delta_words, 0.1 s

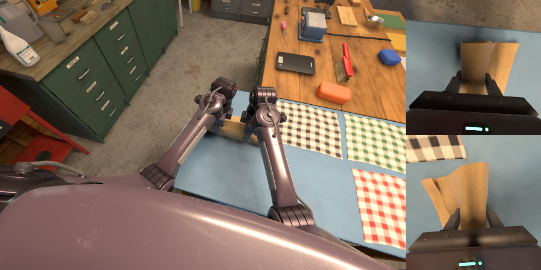R 188 593 369, 0 100 0, -28 0 -96, 56. L 68 594 405, 0 100 0, 28 0 96, 52. Base. Camera 1517, 0 86 51, 100 0 0

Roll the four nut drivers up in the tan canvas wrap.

R up 2 tipaway 0 close 2 L up 3 tipaway 0 close 2 B500500500
